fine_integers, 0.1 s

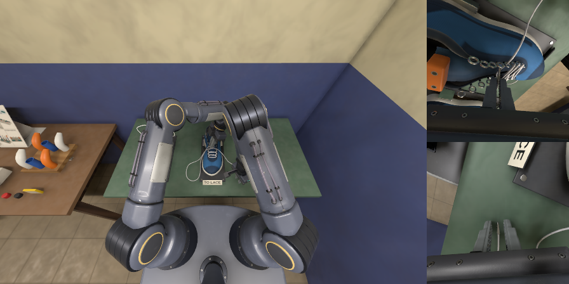R 348 -143 27, 0 0 -100, 89 46 0, 20. L 496 10 156, -20 32 -93, -93 -36 8, 4. Base. Head 0 54. Camera 47 0 803, 59 0 -81, 0 -100 0
34769,-14309,2745,16279,26857,-23,1967,49625,950,15641,-24130,16896,5356,389,0,0,0,0,9420

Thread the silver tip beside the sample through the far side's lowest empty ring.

34850,-15889,4507,13632,28299,-30,1367,49703,473,15384,-24180,16924,5190,49,-2,-2,0,-3,9420
